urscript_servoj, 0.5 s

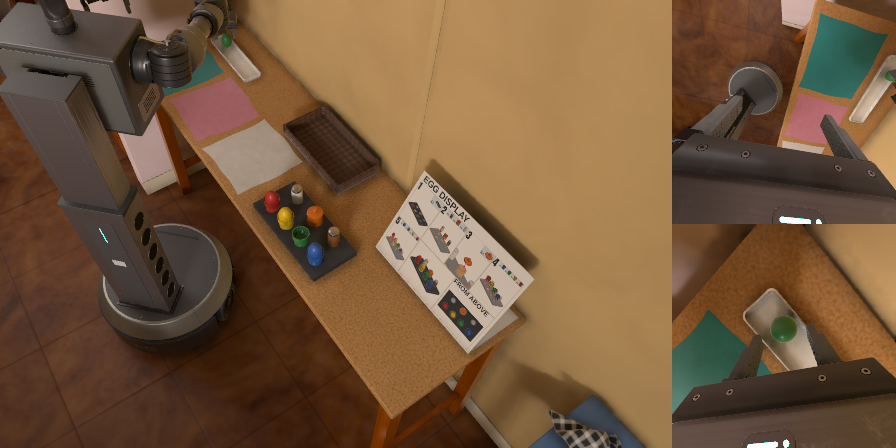R joints 77 0 -95 26 -56 -4 98, 743 -125 63, 32 10 -94, 29 -96 0, 60. L joints 136 13 -118 126 -51 28 -114, 401 106 350, 0 0 -100, 72 -70 0, 110. Torso joints 816. Camera -1042 -934 1486, 57 11 -82, 21 -98 1
servoj([1.3376, 0.0076, -1.6665, 0.4587, -0.9769, -0.0674, 1.7180]) # right
rq_move(115) # right
servoj([2.3802, 0.2321, -2.0654, 2.1917, -0.8913, 0.4829, -1.9822]) # left
rq_move(0) # left
set_torso([0.816])

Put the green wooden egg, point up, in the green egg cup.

servoj([1.3224, -0.1229, -2.0985, 0.2543, -0.8214, 0.2965, 1.9188]) # right
servoj([2.3799, 0.2307, -2.0650, 2.1901, -0.8911, 0.4838, -1.9819]) # left
